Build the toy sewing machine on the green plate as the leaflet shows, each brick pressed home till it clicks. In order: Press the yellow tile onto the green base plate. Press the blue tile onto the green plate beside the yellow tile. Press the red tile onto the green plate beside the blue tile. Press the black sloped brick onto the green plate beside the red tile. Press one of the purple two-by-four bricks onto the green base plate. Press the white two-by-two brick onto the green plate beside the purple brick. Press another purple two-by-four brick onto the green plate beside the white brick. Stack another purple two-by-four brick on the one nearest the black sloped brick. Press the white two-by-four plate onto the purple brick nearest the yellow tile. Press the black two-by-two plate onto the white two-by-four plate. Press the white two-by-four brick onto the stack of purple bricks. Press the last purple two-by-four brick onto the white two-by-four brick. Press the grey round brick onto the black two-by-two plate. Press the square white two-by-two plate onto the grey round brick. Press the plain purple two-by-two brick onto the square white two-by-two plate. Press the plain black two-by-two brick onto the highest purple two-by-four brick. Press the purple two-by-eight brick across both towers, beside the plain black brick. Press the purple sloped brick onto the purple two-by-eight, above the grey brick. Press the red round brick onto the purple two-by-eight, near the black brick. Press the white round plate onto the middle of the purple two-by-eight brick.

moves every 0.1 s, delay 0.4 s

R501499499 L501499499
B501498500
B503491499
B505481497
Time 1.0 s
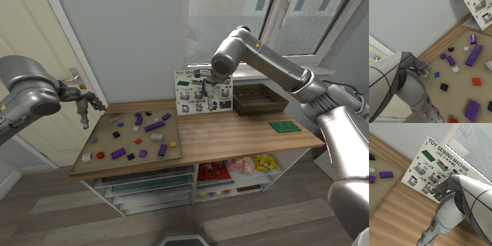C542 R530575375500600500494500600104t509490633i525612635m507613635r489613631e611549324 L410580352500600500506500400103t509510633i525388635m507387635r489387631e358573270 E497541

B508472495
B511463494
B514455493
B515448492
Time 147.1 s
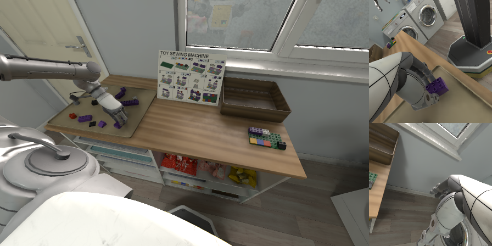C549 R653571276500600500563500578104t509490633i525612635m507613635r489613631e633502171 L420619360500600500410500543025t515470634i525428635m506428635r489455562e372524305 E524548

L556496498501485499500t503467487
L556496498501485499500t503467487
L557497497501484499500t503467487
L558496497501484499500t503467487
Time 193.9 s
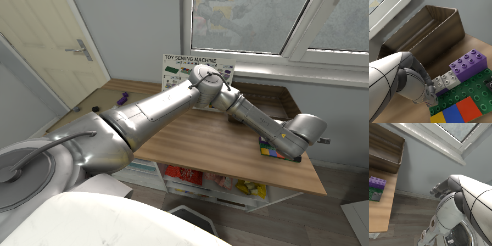C549 R652571276500600500563500578104t509490633i525612635m507613635r489613631e632502172 L607625336500600500475501403000t519457618i520443619m507453576r489456568e517553336 E524548

hold
L498518500t499498502m500500497r500499497
L498514500
L498505500t499498503m500499498r500499498e502497498
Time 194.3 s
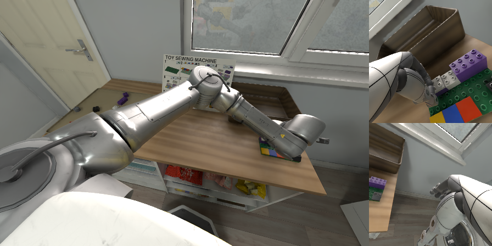C548 R653571277500600500563500578104t509490633i525612635m507613635r489613631e633502173 L608625336501600501476501403000t519458618i520444619m507453572r489456565e517554336 E524548

L498498500
L498496500t499499502m500499499r500499499
L498496500t499500501i499499501
Lt499505502i499493503m500501509r500502508
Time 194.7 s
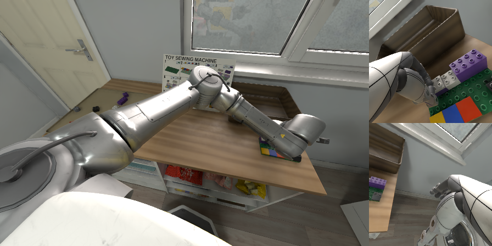C548 R653571277500600500563500578104t509490633i525612635m507613635r489613631e633502173 L608625336501600500476501403000t519458618i520444619m507453569r489455561e517554336 E524548

Lt499505502
L498499499
Lr500501505
Lm499500502
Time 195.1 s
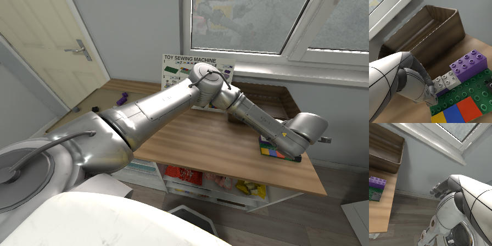C549 R652572276500600500563500578104t509490633i525612635m507613635r489613631e631502171 L607624335500600500476500403000t519457620i520442621m507452568r489454560e516552335 E524548

L499499500i499498501m499500502
L499497499m500500502
L499495499m500500502
hold
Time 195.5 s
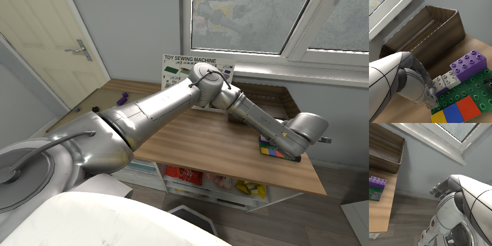C549 R652572276500600500563500578104t509490633i525612635m507613635r489613631e631502171 L607624335499600500476500403001t518462622i519437623m507453577r489457570e516552335 E524548

Li500501500
hold
hold
Le501505499
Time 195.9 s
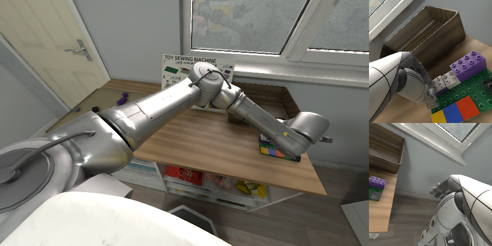C549 R652572276500600500563500578104t509490633i525612635m507613635r489613631e631502171 L607623335499600500476500403002t518462622i518435624m507453579r489457571e516551335 E524548

Le497523500
Le495540499
Le495549495
Le496549491
Le498546487
Le500544483
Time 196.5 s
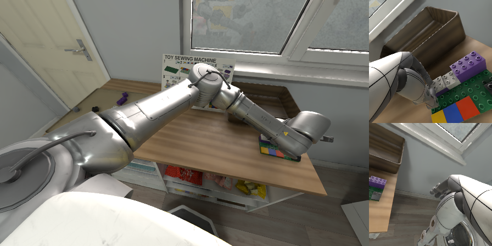C549 R652572276500600500563500578104t509490633i525612635m507613635r489613631e631502171 L607622335499600500476500403001t518462622i518435624m507453580r489457571e515555336 E524548

Le501534484
hold
hold
hold
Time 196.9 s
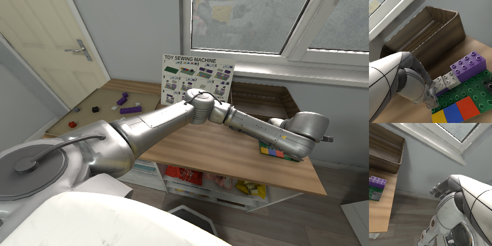C549 R652572276500600500563500578104t509490633i525612635m507613635r489613631e631502171 L607623335500600500476500403001t518462622i518435624m507453580r489457571e513574333 E524548

L498492500t500501500i500500499e501493502
L495486500500502500500t499505500i499497499e497490507
L480484502500506500500t499508500i499493500e483495517
L463486503500511500500t498510500i499490500e465502526
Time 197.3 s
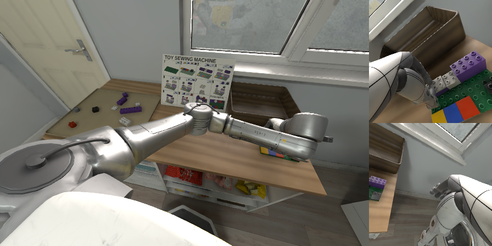C549 R652572276500600500563500578104t509490633i525612635m507613635r489613631e631502171 L607623335499600500476500403001t518462622i518435624m507453580r489457571e513583329 E524548

L451492505500515500500t498511500i499490500e451506531
L447498506500517500500e444507530
L446501505499519500500e440506527
L446501505499519501500e438504523
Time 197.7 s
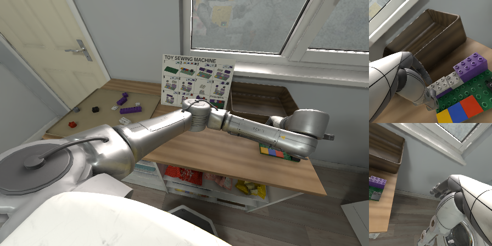C549 R652572276500600500563500578104t509490633i525612635m507613635r489613631e631502171 L603619335499600500472500404007t517466622i518432624m507453580r489457571e510580333 E524548

L446501505499519501500e436502519
L446500505499519501500e435499515
L446499504499520500500e431494512
L446499504500520500500
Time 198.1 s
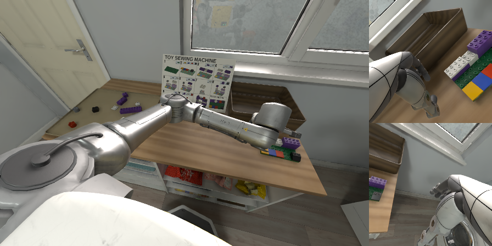C549 R652572276500600500563500578104t509490633i525612635m507613635r489613631e631502171 L583617338501600501450501413023t515477622i517422624m507453580r489457571e487583345 E524548

L445499505500519501500
L445499505499519501500
L446499504499520500500
L446498504499520500500
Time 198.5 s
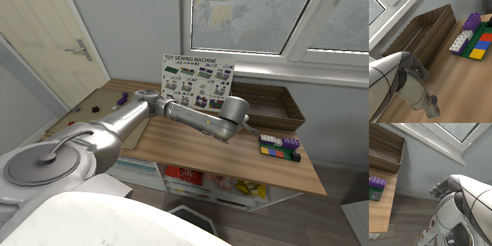C549 R652572276500600500563500578104t509490633i525612635m507613635r489613631e631502171 L562617340501600501428501430023t515477622i517422624m507453580r489457571e460583352 E524548

L446498504499519500500
L446498504499519500500
L446497505499519500500e442456478
L446497505499519501500
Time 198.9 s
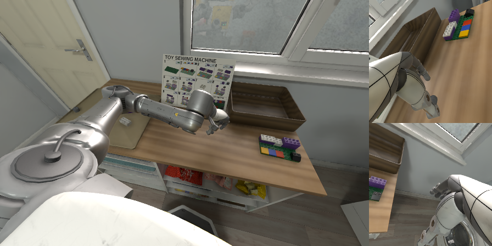C549 R652572276500600500563500578104t509490633i525612635m507613635r489613631e632502171 L540617342500600501412501453023t515477622i517422624m507453580r489457571e431577351 E524548

L446497505500519500500
R499499499 L446497504499520500500
L446497504499520501500
L446497505499519501500
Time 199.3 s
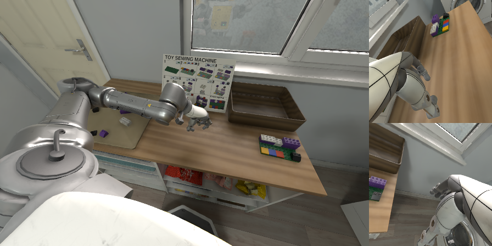C549 R653572276500600500563500578104t509490633i525612635m507613635r489613631e632502171 L518616344501600501402501479023t515477622i517422624m507453580r489457571e404564344 E524548

L446497505499519500500
L447496505499519500500
L447496504499519501500
L447496504499520501500
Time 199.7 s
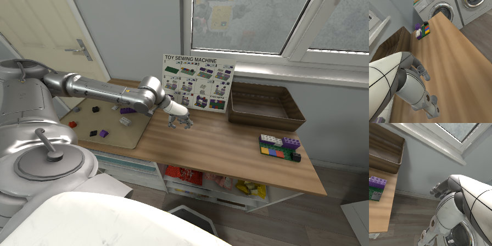C549 R653572276500600500563500578104t509490633i525612635m507613635r489613631e632502171 L496615346500600501400500508023t515477622i517422624m507453580r489457571e387545332 E524548

L447496503500520500500
L447497503499519500500
L447497504499519501500
L447497504499520501500
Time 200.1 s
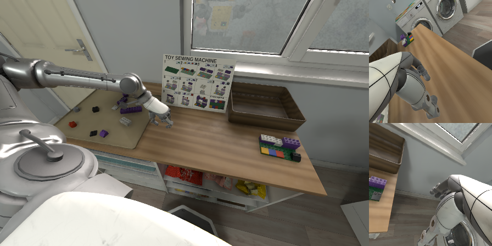C549 R653572276500600500563500578104t509490633i525612635m507613635r489613631e632502171 L474614348500600500406500534023t515477622i517422624m507453580r489457571e379534320 E524548

L446496504500520501500
L446496504500520501500
L447497504500519502500
L447497503499519502500
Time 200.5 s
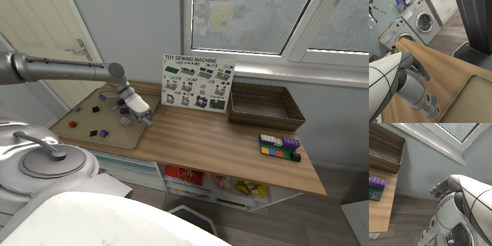C549 R653572276500600500563500578104t509490633i525612635m507613635r489613631e632502171 L452613349501600500419501559023t515477622i517422624m507453580r489457571e375529313 E524548

L447497503499519501500
L446497504500519501500
L445497504500517501500
L446496503500514501500
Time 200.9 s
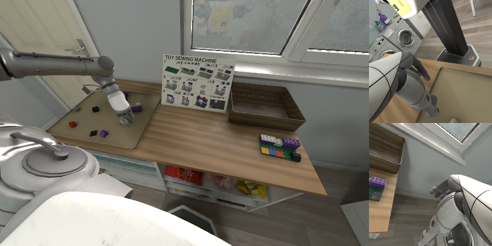C549 R653572276500600500563500578104t509490633i525612635m507613635r489613631e632502171 L430612351501600500438500579023t515477622i517422624m507453580r489457571e373526309 E524548

L450497502500509502500
L456499502
L463501502500501501500
L471502502
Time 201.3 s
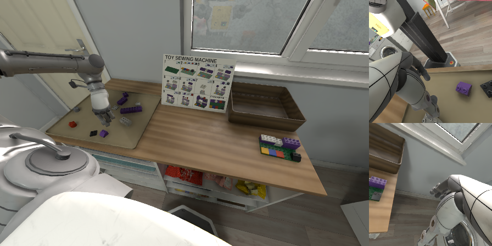C549 R653572276500600500563500578104t509490633i525612635m507613635r489613631e632502171 L408611353501600500461501592023t515477622i517422624m507453580r489457571e372525306 E524548

L481504501
L489505500
L496503499
L499501499
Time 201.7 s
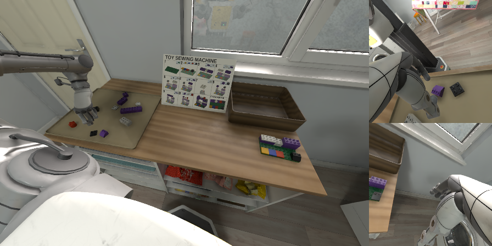C549 R653572276500600500563500578104t509490633i525612635m507613635r489613631e632502171 L389610354501600500468501595023t515477622i517422624m507453580r489457571e371523304 E524548

hold
hold
hold
hold
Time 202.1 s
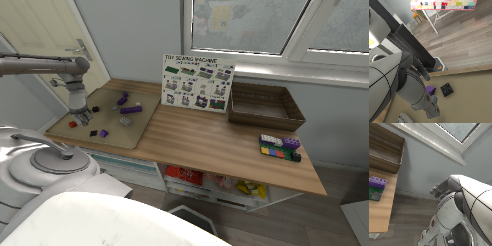C549 R653572276500600500563500578104t509490633i525612635m507613635r489613631e633502171 L384612355500600500468501595023t515477622i517422624m507453580r489457571e371524304 E524548

L501499499
L502499499
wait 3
L498506496
L496514492
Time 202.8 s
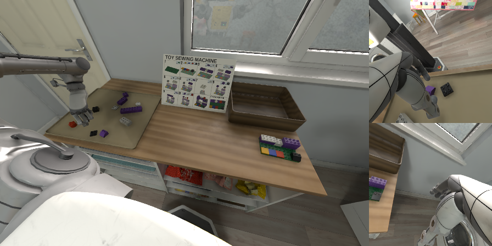C549 R653572276500600500563500578104t509490633i525612635m507613635r489613631e633502171 L384613355500600500469500595023t515477622i517422624m507453580r489457571e371524304 E524548

L494523489
L494529488
L495530490
L497527494
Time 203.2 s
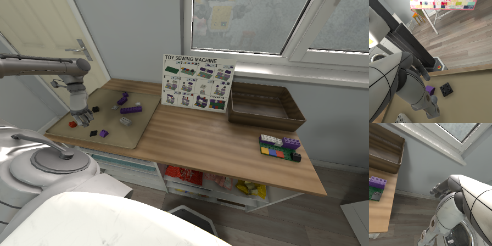C549 R653572276500600500563500578104t509490633i525612635m507613635r489613631e632502171 L384614354500600500468500595023t515477622i517422624m507453580r489457571e371524304 E524548

L499520497
L500513499
L500505499
L500501499
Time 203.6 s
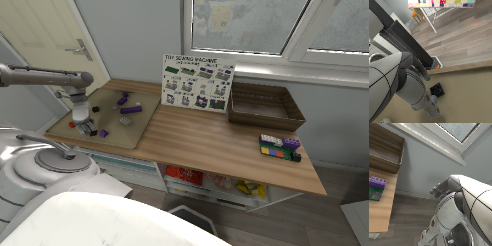C549 R653572276500600500563500578104t509490633i525612635m507613635r489613631e633502171 L382626350500600499468501595023t515477622i517422624m507453580r489457571e371527305 E524548

hold
Lt500498500i500502500
Lt501495500i500505500
Lt501495500
